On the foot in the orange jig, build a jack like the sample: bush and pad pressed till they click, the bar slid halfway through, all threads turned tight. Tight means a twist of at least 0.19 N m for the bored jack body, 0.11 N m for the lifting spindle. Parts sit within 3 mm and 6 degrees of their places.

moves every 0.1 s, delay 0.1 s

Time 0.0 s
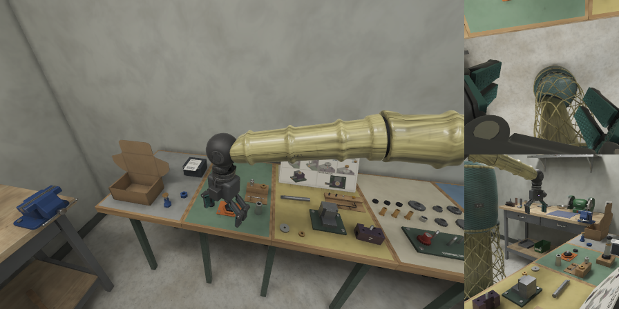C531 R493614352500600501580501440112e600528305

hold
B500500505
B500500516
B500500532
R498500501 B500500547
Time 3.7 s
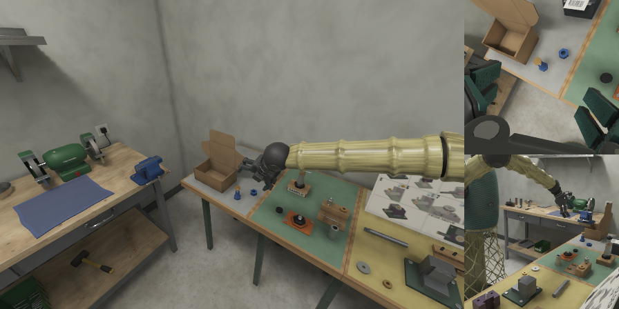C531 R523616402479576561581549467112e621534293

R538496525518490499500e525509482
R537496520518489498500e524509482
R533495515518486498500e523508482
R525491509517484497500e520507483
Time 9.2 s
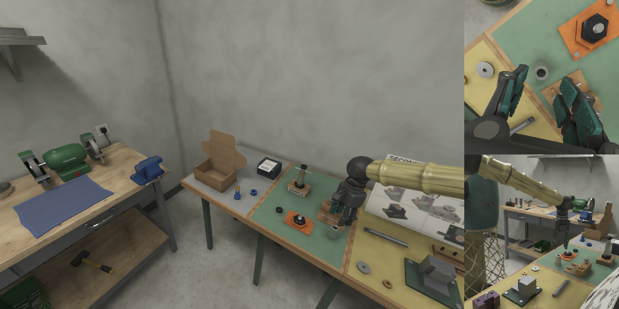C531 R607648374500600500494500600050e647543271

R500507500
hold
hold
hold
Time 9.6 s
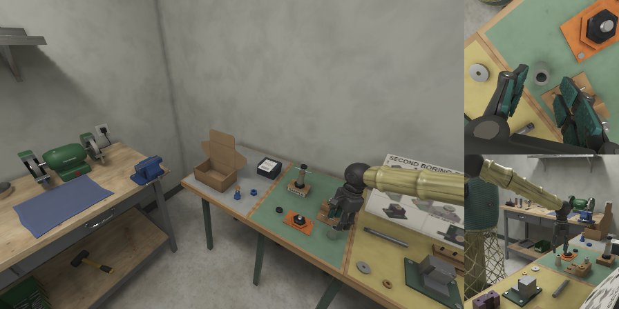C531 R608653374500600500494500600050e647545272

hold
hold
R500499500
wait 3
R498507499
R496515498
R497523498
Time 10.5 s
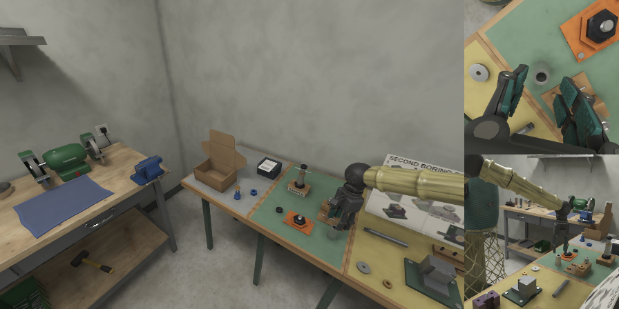C531 R607653374500600500494500600050e647545272

R499525500e501515505
R500521500
R500515500
R499507500
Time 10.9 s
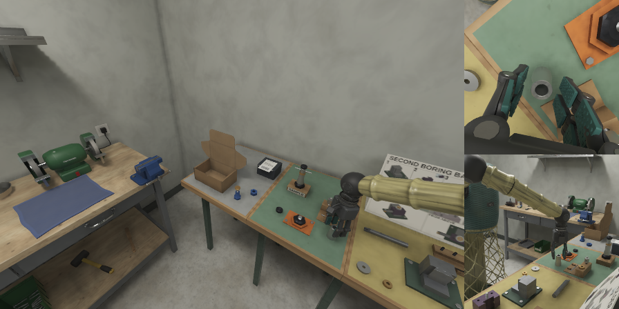C531 R607663373500600500494500600050e646551274

hold
hold
hold
R500499500501500500460
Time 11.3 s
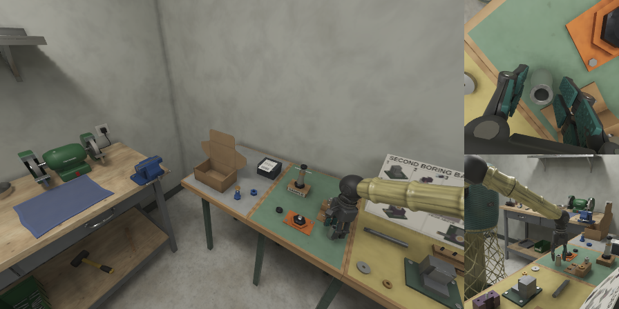C531 R607665374500600500494500600050e646552275

R500499500501500500460
R500500500500500500460
R500500500500500500464
hold
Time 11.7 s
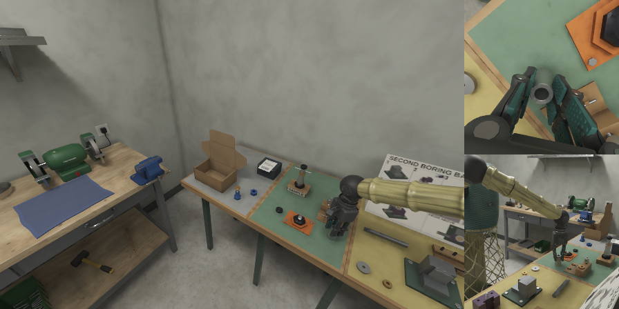C531 R607665374500600500494500600027e647551275

hold
R500499500
R499494500500498500500
R498488501500494500500
R489481507500480500500e497497503
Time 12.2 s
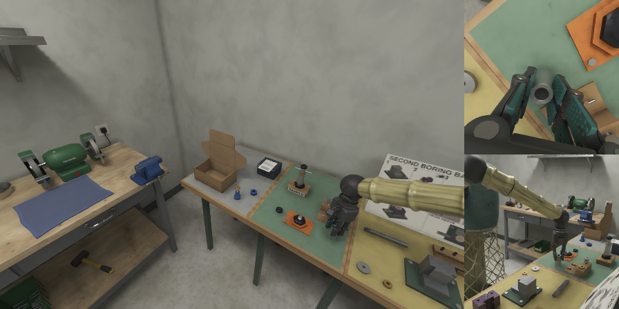C531 R606664373500600501492499600027e646551274

R480478512500464500500e494500508
R476482516500455500500e491502512
R476487517500451500500e490505514
R476490515500450500500e491509514
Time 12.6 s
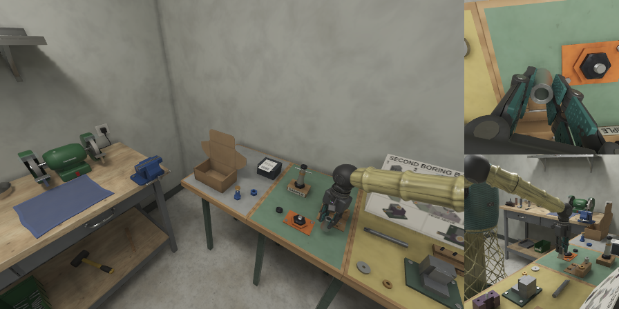C531 R599656379500600500440500580027e644550277

R476491514500449500500e491509513
R476492515501449500500e490509514
R475493516501449500500e488509516
R474494517500452500500e486509517
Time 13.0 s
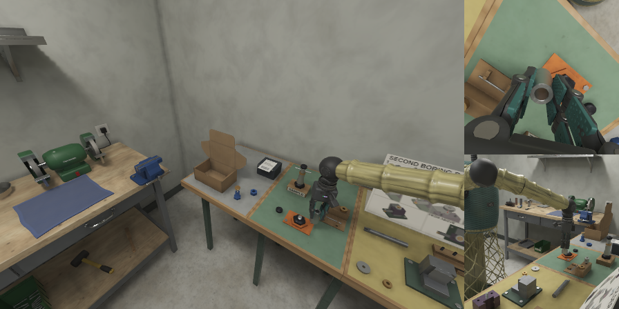C531 R588653386500600500401500516027e640554284

R473496517500457500500e484508518
R480498513500470500500e488506513
R487500508500482500500e492506509
R493501503
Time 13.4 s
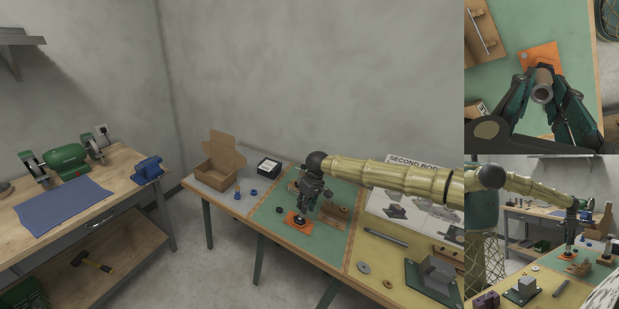C531 R579652392500600500407500462027e634558291

R498500501500498500500
hold
hold
hold
hold
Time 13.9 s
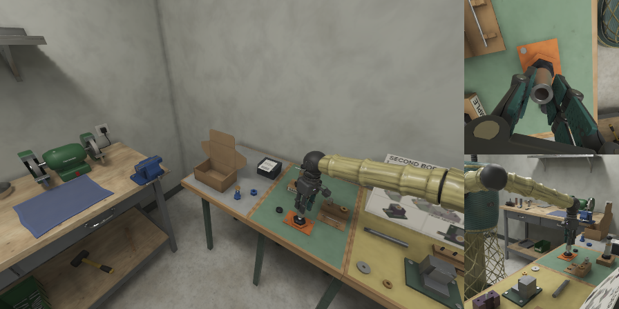C531 R577652393500600500409500458027e633559292

R501499499
hold
hold
hold
R500504499
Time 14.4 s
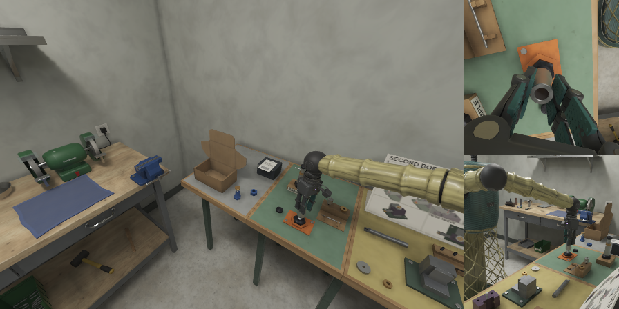C531 R578652393500600500409500458027e633559292

R499509499501500500500
R499511499
R500509499500502500500
R499505500500511500500
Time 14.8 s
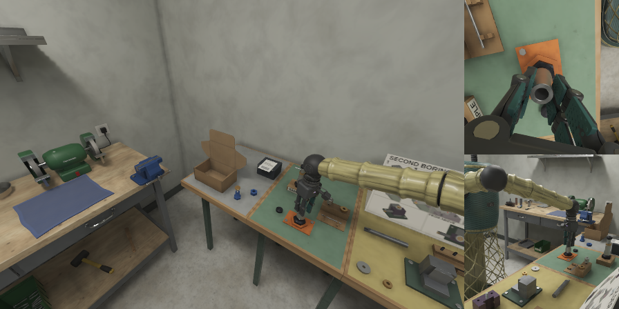C531 R578656392500600500409500458027e633560292

R500503500500523500500e499499501
R500502499500537500500
R500502499500547500500e497495502
R500502499500551500500
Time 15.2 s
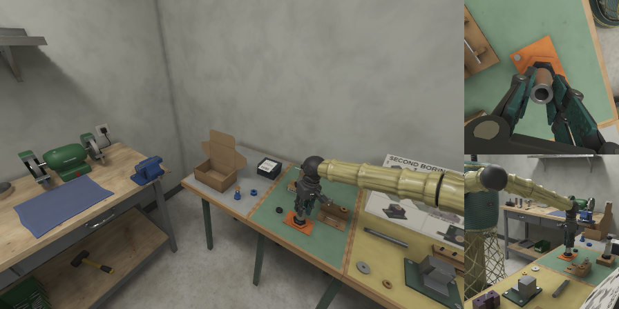C531 R578657393500600501400500490027e632559293

R500502499500552500500e495492503
R500502499500552500500
R500502499499552500500e493490504
R500502500499553500500
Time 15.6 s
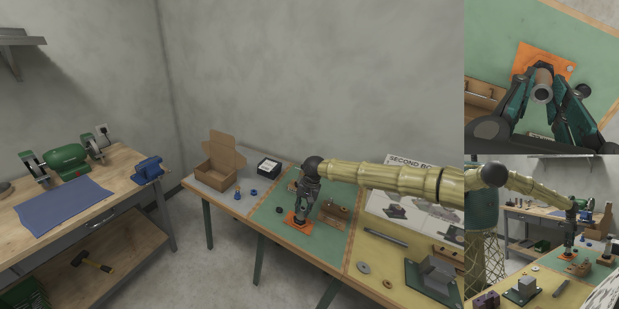C531 R578656392500600501422499562027e630555293

R500502499500553499500e492489504
R500502499500553499500
R500502499499552500500e491488504
R500502500499553500500e490489505
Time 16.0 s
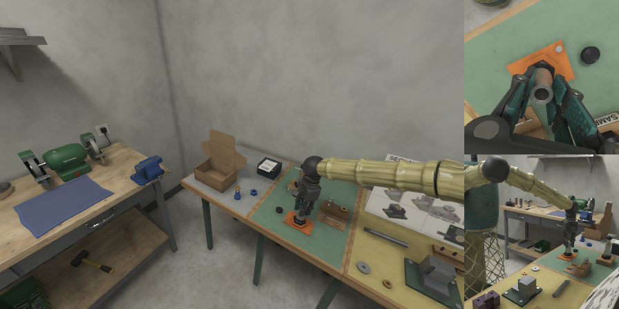C531 R578656393500600501490499599027e627549295

R500502500499553499500
R500502499499552499500e488486504
R500501500500552499500
R500501500500553500500e488486504
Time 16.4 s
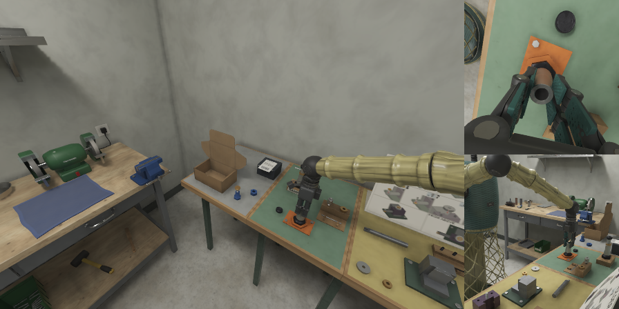C531 R578657393500600500564500577027e623543296

R500501499500554500500e478476507
R501501500500554499500
R501501500499555499500
R501501500499557499500
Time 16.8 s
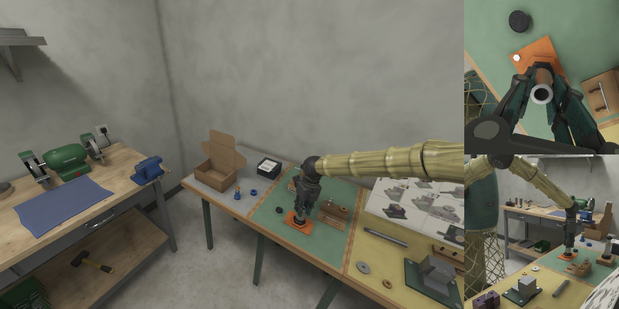C531 R577657393500600500600500507027e615534299

R501501500500558499500
R501501500500558499500e471481507
R501501500500558499500
R501500500499557499500e468484508
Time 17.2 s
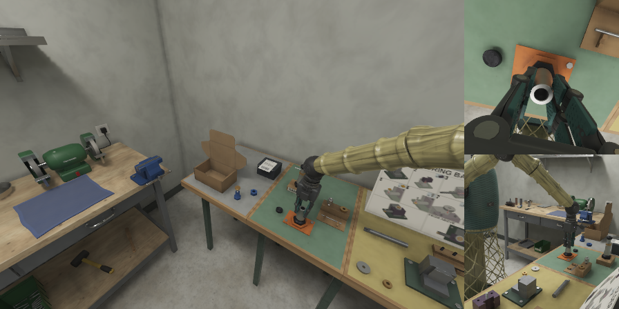C531 R577657393499600500569501428027e604525301

R501500500499552499500e475488506
R501500500499539498500e483493504
R501500500500525498500
R501500500500511499500
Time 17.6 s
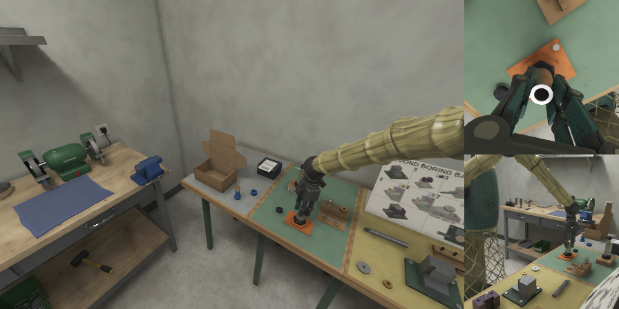C531 R577657392499600500502500400027e594520303

hold
hold
R501501500500499500513
hold
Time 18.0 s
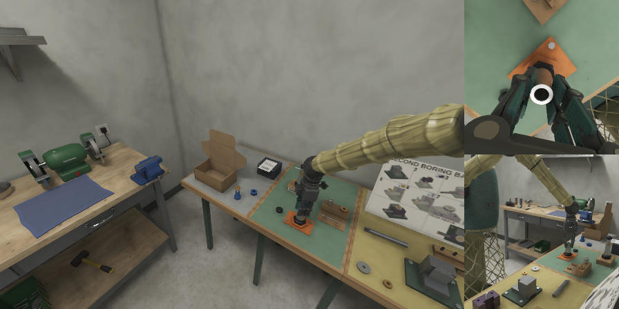C531 R577657392499600500492500400027e592519304

hold
hold
R498499500500495499500
R499499500500484499500
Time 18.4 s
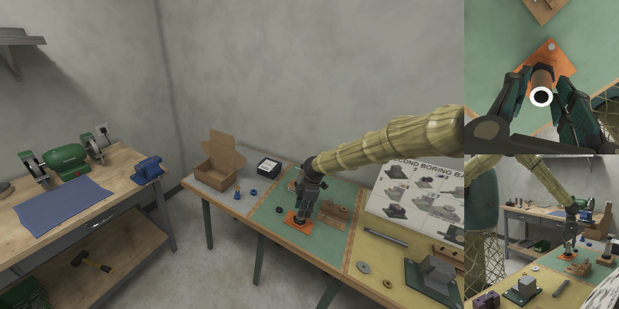C531 R578657392500600500493500400040e592519304

R500500500499470500500
R500501500499456500500e527514495
R500501500500447500500
R500500500500443501500
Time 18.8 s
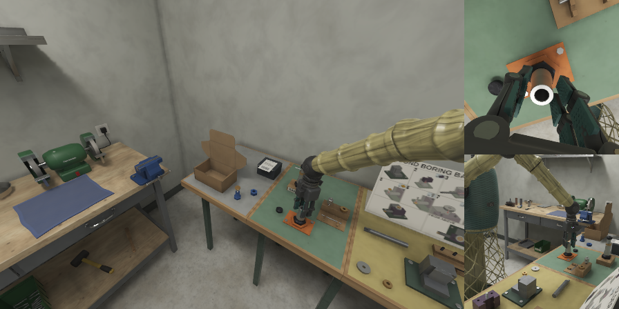C531 R577657392500600500545499411040e601524302

R499499499500443501500e528518493
R500499500500444500500
R501500500500445500500e523519494
R500501500500445500500
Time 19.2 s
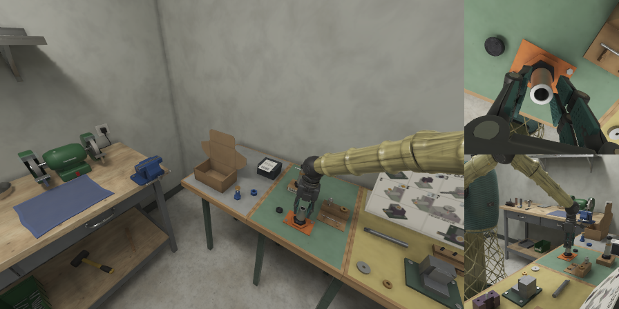C531 R577657392500600500594500465040e610530300

R500500500500445500500e520519495
R500500499500446500500
R500500500500447500500e516517495
R500500500500447500500
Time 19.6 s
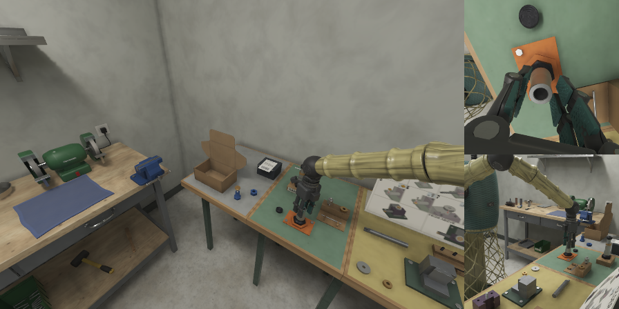C531 R578657392501600500589499546040e618538297

R499500500500448500500e513516496
R499500500500448500500
R500500500500447500500e511516497
R499500500500447500500
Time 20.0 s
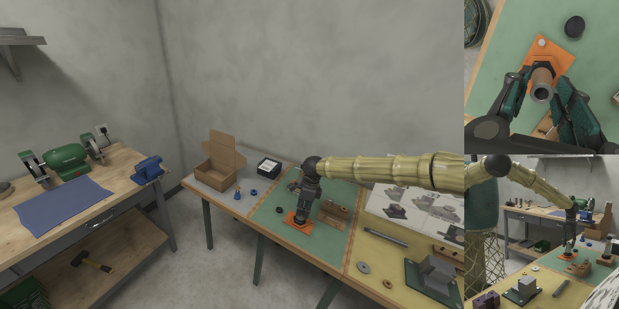C531 R578657392501600500530499596040e624545296

R500500500500447500500e510515497
R500500499500447500500
R499500499500447500500e508513497
R499500500500447500500
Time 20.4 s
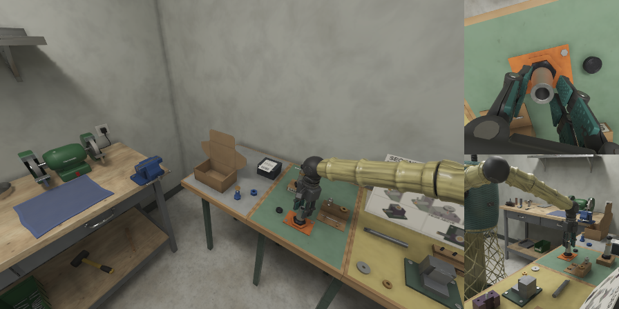C531 R578657392501600501452500588040e628551294

R500500500499449500500e506513498
R500499500500450500500
R499501500500449500500e505511498
R499500500500449500500
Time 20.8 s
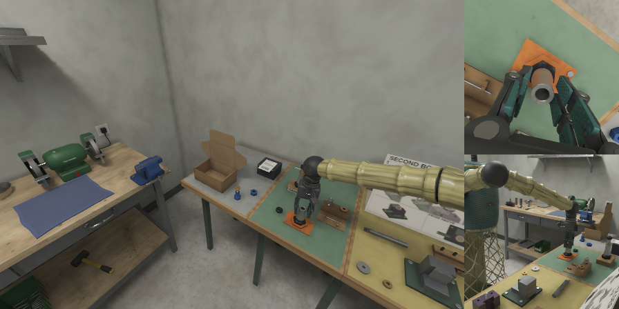C531 R578657392500600500404500529040e631556293

R500500500500457500500e504510499
R500500500500467500500
R500500500500479500500
hold
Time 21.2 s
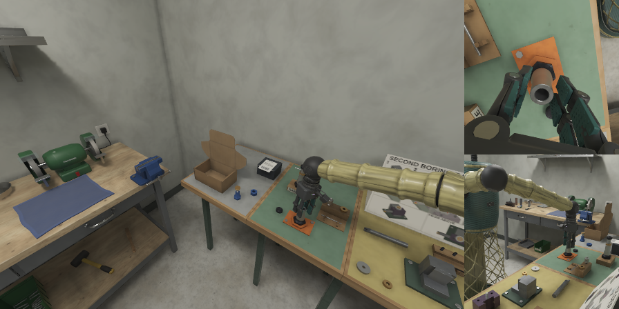C531 R578657392500600501407500464040e632560293

hold
hold
R500500500500500500500
R500500500500500500460
hold
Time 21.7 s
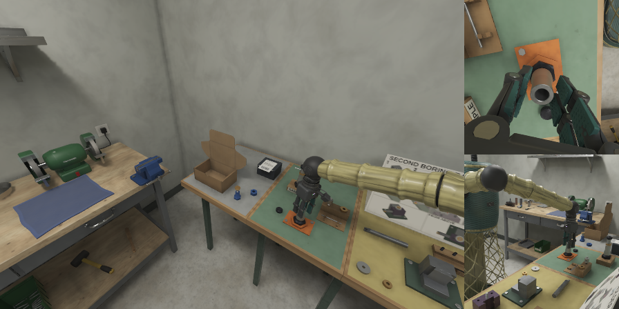C531 R578657392500600501410500457040e632560293

hold
hold
R500500500500502500500
R500500500500512500500e500500500
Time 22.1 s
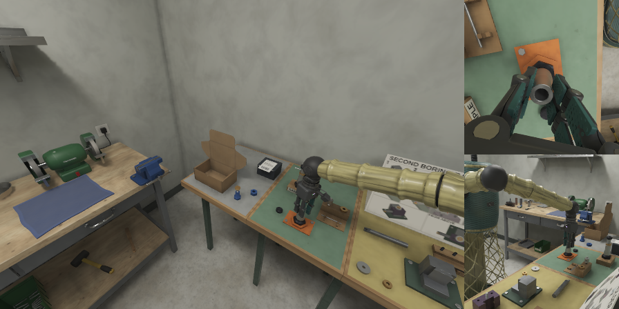C531 R578657392500600501410500457027e633560293

R500500500500524500500
R500500500500538500500e498494500
R500500500500548500500
R500500500500550500500e496490501
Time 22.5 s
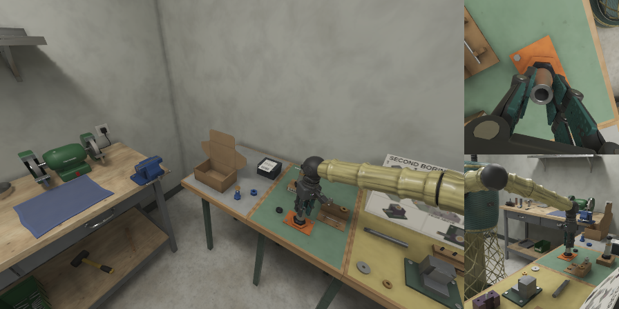C531 R578657392500600501400500491027e632558293

R500500500500550500500
R500500500500551500500e495490502
R500500500500552500500
R500500500500552500500e494489502
